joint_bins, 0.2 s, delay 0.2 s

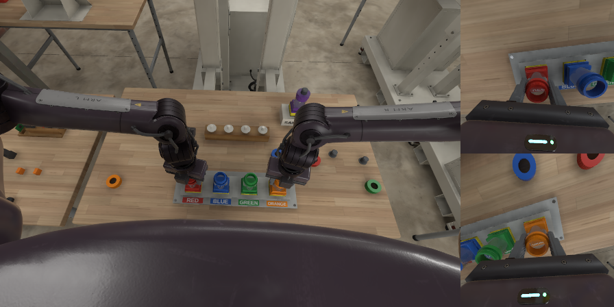R joints 84 41 -114 117 -67 -17 -5, 349 -148 76, 1 -1 -100, -20 -98 0, 43. L joints 83 39 -112 116 -68 -17 -26, 350 136 77, 1 1 -100, -21 -98 -1, 43. Torso joints 934. Base. Head 2 62. Camera 115 3 696, 47 2 -88, 4 -100 0

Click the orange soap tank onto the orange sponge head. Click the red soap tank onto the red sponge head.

131 130 130 134 124 129 133 66 131 130 130 134 124 130 132 68 128 128 128 128 128 128
